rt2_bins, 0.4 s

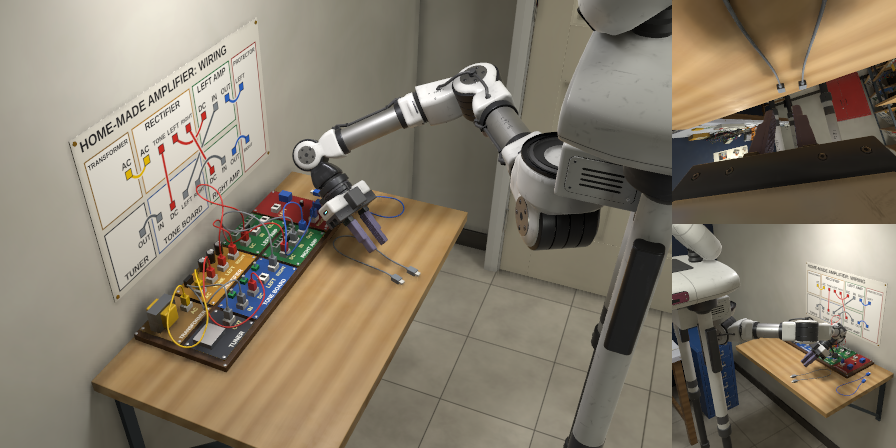R 589 -120 70, -75 24 -62, -30 -95 1, 25. Base. Camera 150 935 959, 36 -72 -59, -90 -43 -3

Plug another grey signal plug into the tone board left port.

0 124 128 119 131 136 122 198 128 128 128
